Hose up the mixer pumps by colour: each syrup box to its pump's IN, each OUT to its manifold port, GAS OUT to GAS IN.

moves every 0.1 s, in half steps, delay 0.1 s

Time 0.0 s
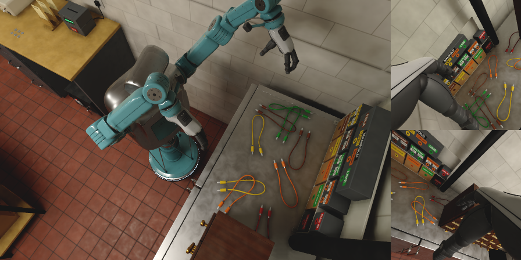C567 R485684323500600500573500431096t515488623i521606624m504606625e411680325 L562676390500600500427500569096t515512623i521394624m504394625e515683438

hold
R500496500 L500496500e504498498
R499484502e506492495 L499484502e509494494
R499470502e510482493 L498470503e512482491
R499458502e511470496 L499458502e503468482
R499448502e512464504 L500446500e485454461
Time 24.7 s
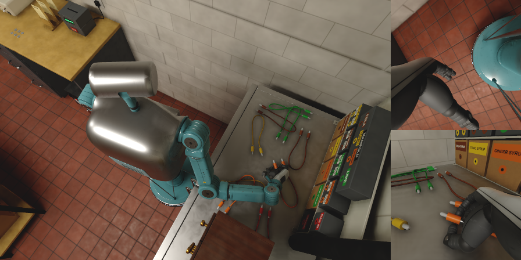C567 R585805323485574565597499524012t517528606i518566607m506543574e499777294 L385906395474566429489425435096t515512623i521394624m504394625e376789393

R497510500
R499510502
hold
Ri499500500
Rm500500502
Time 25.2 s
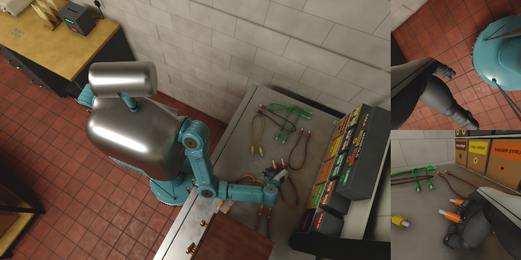C567 R585806323485574565597499523012t517528606i518566607m506543573e499777295 L385906395474566429489425435096t515512623i521394624m504394625e376789393

hold
Rt500501500i500499500
R499506502t500505500i500495500m500500501
hold
Ri500501500
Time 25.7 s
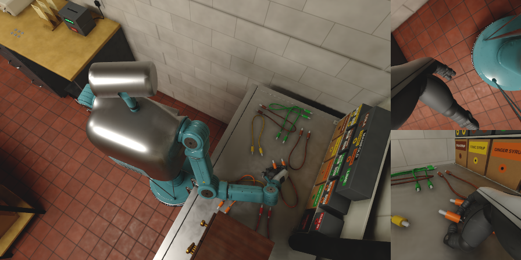C567 R585806323485574565597499524007t518531606i518564608m506543573e499777295 L385906395474566429489425435096t515512623i521394624m504394625e376789393

Ri500502500
hold
Rt500501500
Rt500502500
hold
Rt500502500
hold
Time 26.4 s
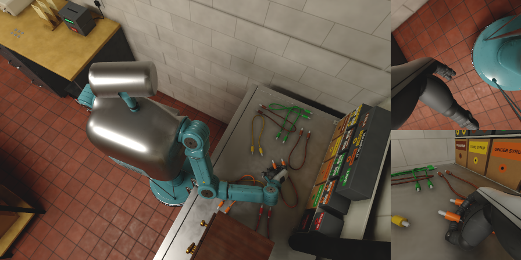C567 R585806323485574565597499524005t518535606i518565608m506543573e499777295 L385906395474566429489425435096t515512623i521394624m504394625e376789393

hold
Rt500501500
Rt500498500i500499500
Rt500503497i501493497m500500499
Rt501509495i502488495m500500497
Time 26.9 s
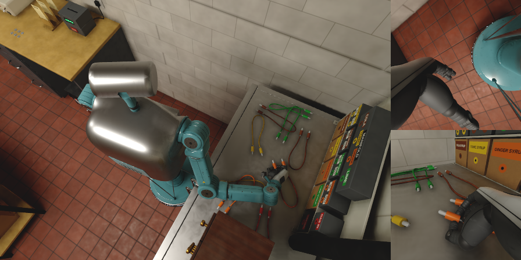C567 R585806323485574565597499524004t518535606i518565608m506543573e499777295 L385906395474566429489425435096t515512623i521394624m504394625e376789393

Rt501512493i502487493m500500497
R498496499m500500497
R498488499i502489495m500500497
R500476500t501508497i502492497m500500497
R500464500t501504499i501495499m500500497
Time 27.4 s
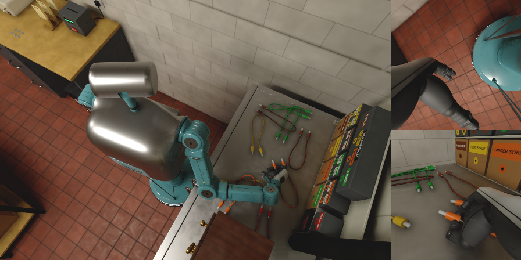C567 R585804323485574565597500524001t518537605i518562607m506544567e499777294 L385906395474566429489425435096t515512623i521394624m504394625e376789393

R500456500m500500497
R500454500t500504498m500500497
R500468500
hold
Rm500501499
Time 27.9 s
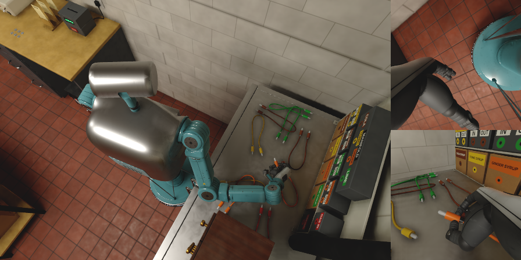C567 R585795323485574565597500523002t518536605i518562607m506544564e499775291 L385906395474566429489425435096t515512623i521394624m504394625e376789393

R500500500
R500498500
R503478500499508502500
R503454500499520502500
R504438501498530503500
R506434502498534503500t501507497i501492496
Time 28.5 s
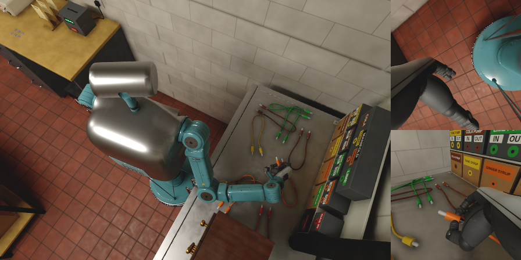C567 R586787323492575566599501511002t518536605i518562607m506545563e498775290 L385906395474566429489425435096t515512623i521394624m504394625e376789393

R509430502498536503500t501509496i501491495e500500500
R510428503499536504500t501510495i502490495
R512426504499536504500t501512494i502489494
R513428502499536504500t502513493i503487493
R513430502499536504500t502513493
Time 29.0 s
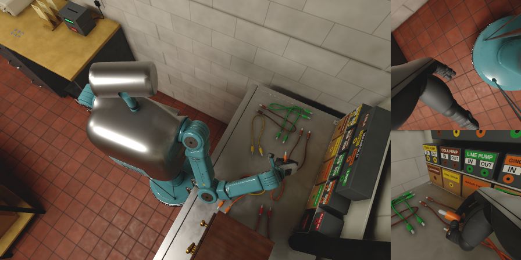C567 R589767324511576564597505478001t518537605i518562607m506545563e502773289 L385906395474566429489425435096t515512623i521394624m504394625e376789393

R515434504499536504500
R518438503499536504500
R518444503501536506500
R519452504501536506500
R519458504501536506500
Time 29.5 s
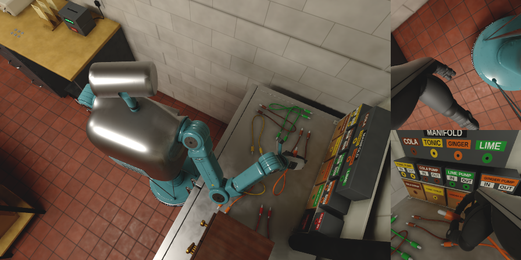C567 R594752324528577557584509447001t518537605i521562607m506545563e515767288 L385906395474566429489425435096t515512623i521394624m504394625e376789393

R519466504501536506500
R519474504502536504500
R522484504500536503500
R522492504500536503500
R522502504501536506500t502510495i500489494
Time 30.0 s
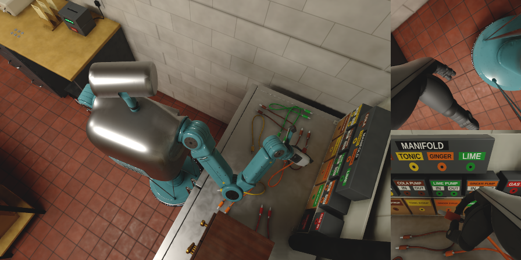C567 R600746325543578546562512422001t518537605i521562607m506545563e528761291 L385906395474566429489425435096t515512623i521394624m504394625e376789393

R523510503501536506500t502506498i499493497m500501499
R523520503502536504500t502504498i499494497
R523530503502536504500t501505498e519490512
R526538502502536504500e518486506
R526544502503536502500e517482500
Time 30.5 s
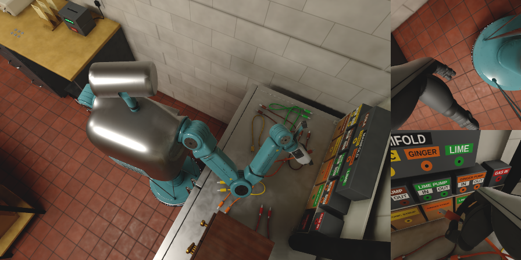C567 R607752325553579531532516407003t519536605i518562607m506546562e534757294 L385906395474566429489425434096t515512623i521394624m504394625e376788393

R526552502505536504500e515486504
R526558502505536504500e515494514
R527564501503536502500e515502524
R527568501503536502500e514508528
R528570499506536502500e515510534
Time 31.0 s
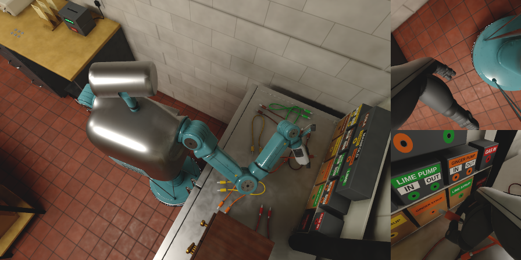C567 R614766324558580517502519402003t519536605i518562607m506546562e538755297 L385906395474566429489425435096t515512623i521394624m504394625e377788393

R527572498506536502500t500508496i501492496m500499501e515510536
R527572498504536501500t501510495i502491495
R530568497504536501500t501511494i502489494
R531564496504536501500t501512494i502488494
R532558494504536501500t501513493i502486492
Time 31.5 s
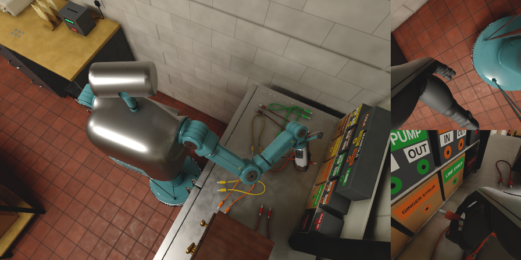C567 R623787323560580498466524409001t519537605i518561607m506545563e543758310 L385906395474566429489425435096t515512623i521394624m504394625e376788393

R532548491504532501500i503487493
R534536488504528501500
R523520490503518500500
R508508496
Rt502512494
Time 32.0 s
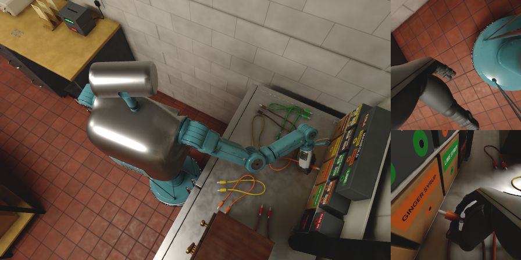C567 R629795320558580488448526419001t518537605i520561607m506545563e548755320 L385906395474566429489425435096t515512623i521394624m504394625e376788393

Rt502508496i499491495m500501499
Rt501504498i498494497
R508504493500504503500t501504499i499495498
R518508486502508504500t501504499i501496498
R521506486
